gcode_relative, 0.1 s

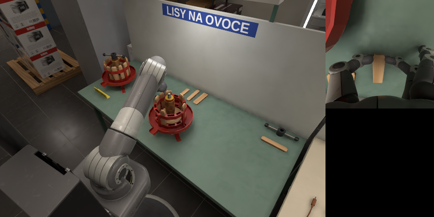R 723 223 20, 0 0 -100, -4 100 0, 28, tips 0 -28 158, 30 108 169, 0 23 160, -30 114 166. Base. Camera -100 -361 926, 59 41 -70, 51 -86 -7

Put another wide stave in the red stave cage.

G91 G1 X-3.2 Y-0.1 Z13.5 A0.0 B0.0 C0.0 S13.1
